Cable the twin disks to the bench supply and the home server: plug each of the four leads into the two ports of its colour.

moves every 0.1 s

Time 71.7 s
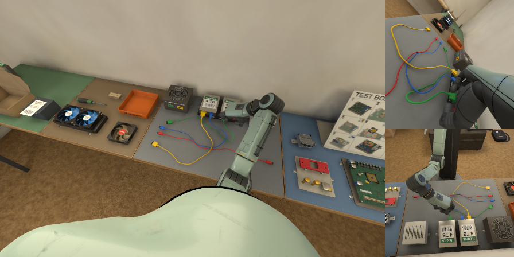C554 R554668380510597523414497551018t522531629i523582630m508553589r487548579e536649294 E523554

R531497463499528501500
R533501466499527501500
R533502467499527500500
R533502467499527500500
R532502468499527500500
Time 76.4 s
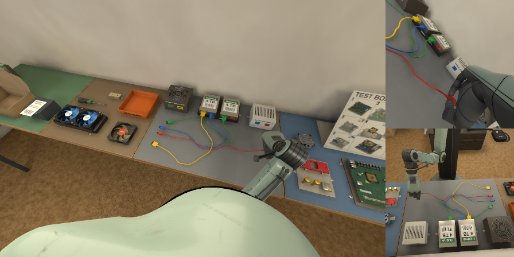C554 R587668342522597505504494600001t522540628i524570631m508552577r487550569e525665261 E523554

R476483525501473501500t502512494i502488493
R477494525501472501500t503514494i503487493m500502499r500502498
R477499524501472501500t503515493i503486492
R477501524501472502500
R477501524501472502500
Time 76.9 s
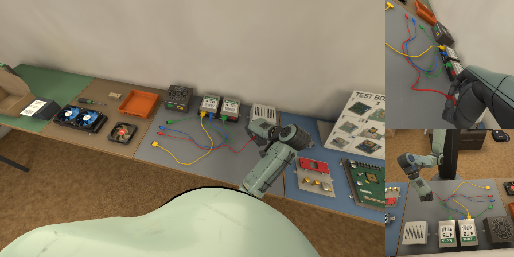C554 R574666356515598516453493588002t522541628i525570631m508554576r487552567e533660271 E523554

R477501524501473501500
R477502524502473501500
R477503524501473502500
R477507525501473502500
R478517530501475502500
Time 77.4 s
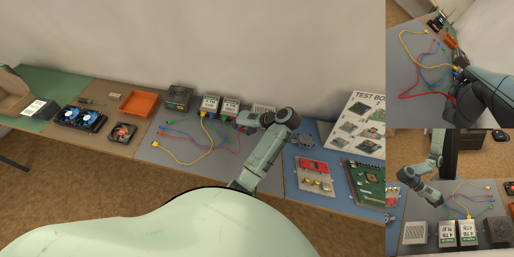C554 R561669370503597523416490553002t522541628i525570631m508554576r487552567e538653284 E523554

R479526533501477501500
R484525533500482501500
R491518531500489501500
R498509525501495500500
R503503519
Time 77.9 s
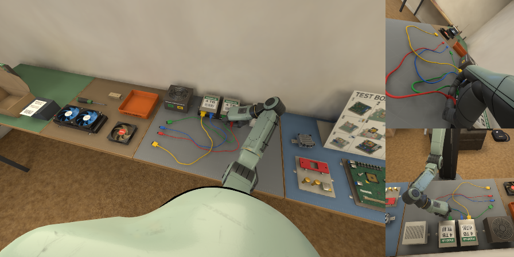C554 R555679386496597523406489531002t522541628i525570631m508554576r487552567e541644298 E523554

R504500511
Rt503514493
Rt503510496i501490495m500500499
Rt502506497i500493496
hold
